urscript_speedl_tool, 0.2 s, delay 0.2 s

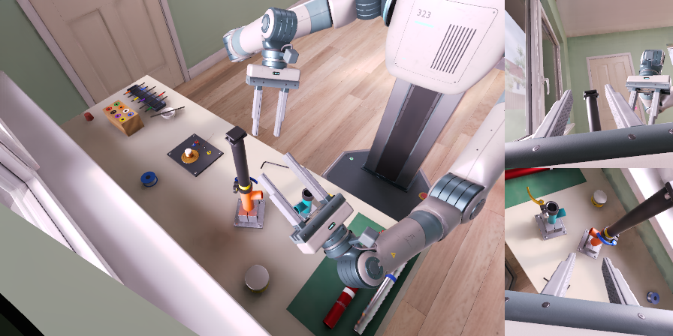R -7 540 555, -17 85 -50, -96 -27 -12, 50. L 12 453 353, -60 -49 63, 72 0 69, 61. Camera 786, -6 78 62, 100 8 0

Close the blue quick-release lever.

speedl(in_tool([0.000, 0.000, 0.000, 0.00, 0.00, 0.00]), a=5) # right
rq_move(155) # right
speedl(in_tool([0.000, 0.000, 0.000, 0.00, 0.00, 0.00]), a=5) # left
rq_move(134) # left
